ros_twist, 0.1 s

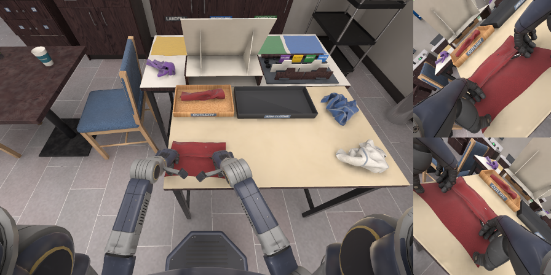R 408 -49 15, -2 -1 -100, 98 22 -2, 37, tips 15 21 124, 21 73 125, 4 73 125, -12 74 122, -28 75 109. L 417 138 16, -1 0 -100, -98 20 1, 37, tips 15 -21 124, 21 -73 126, 4 -73 126, -13 -74 121, -28 -75 110. Base. Head 0 56. Camera 103 0 707, 56 0 -83, 0 -100 0

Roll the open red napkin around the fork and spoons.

right_twist: {linear: {x: -0.001, y: 0.001, z: -0.020}, angular: {x: 0.00, y: 0.00, z: 0.00}}
right_gripper: {position: 0.037}
right_thumb: {thumb_x: 0.000, thumb_y: 0.000, thumb_z: 0.000}
right_index: {index_x: 0.000, index_y: 0.000, index_z: 0.000}
right_middle: {middle_x: 0.000, middle_y: 0.000, middle_z: 0.000}
right_ring: {ring_x: 0.000, ring_y: 0.000, ring_z: 0.000}
right_little: {little_x: 0.000, little_y: 0.000, little_z: 0.000}
left_twist: {linear: {x: 0.000, y: 0.001, z: -0.020}, angular: {x: 0.00, y: 0.00, z: 0.00}}
left_gripper: {position: 0.037}
left_thumb: {thumb_x: 0.000, thumb_y: 0.000, thumb_z: 0.000}
left_index: {index_x: 0.000, index_y: 0.000, index_z: 0.000}
left_middle: {middle_x: 0.000, middle_y: 0.000, middle_z: 0.000}
left_ring: {ring_x: 0.000, ring_y: 0.000, ring_z: 0.000}
left_little: {little_x: 0.000, little_y: 0.000, little_z: 0.000}
cmd_vel: {linear: {x: 0.000, y: 0.000}, angular: {z: 0.00}}
head: {pan: 0.00, tilt: 0.00}
